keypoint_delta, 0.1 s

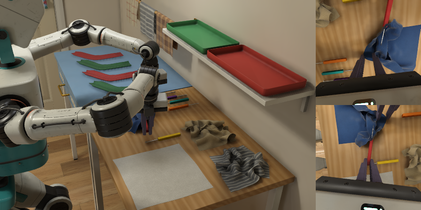R -37 725 1075, -3 97 26, 99 0 13, 10. L -29 747 1261, 0 100 0, -92 0 -39, 28. Base. Camera 1554, 0 50 87, 100 0 0

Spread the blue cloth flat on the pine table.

R500500500509500501490500499 L500508500500500499500500499 B500500500
